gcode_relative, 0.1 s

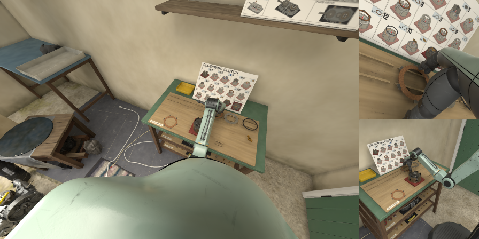R 692 23 54, 7 -3 -100, 95 -31 7, 115, tips 19 -13 147, 31 124 150, 8 126 150, -13 48 79. Base. Camera 58 20 767, 53 25 -81, 43 -90 0

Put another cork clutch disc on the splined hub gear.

G91 G1 X5.4 Y-1.1 Z2.1 A-0.4 B0.8 C2.5 S115.2
